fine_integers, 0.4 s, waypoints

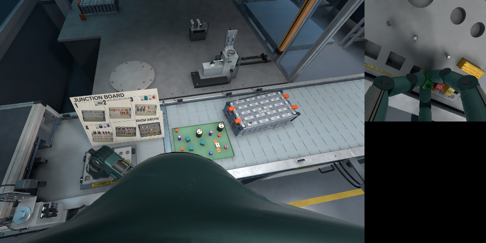R 279 329 58, 1 -4 -100, 9 -100 4, 11, tips 0 -10 149, 14 8 152, -14 8 152. Base. Camera 95 -7 844, 50 -4 -87, -8 -100 0
27895,32940,5754,30941,1321,119,1142,0,-956,14948,1397,807,15176,-1415,817,15187,0,0,0

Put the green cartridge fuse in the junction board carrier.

27994,32927,4894,30914,1334,90,48,0,-840,14869,287,216,14660,-347,236,14660,1,-1,-1
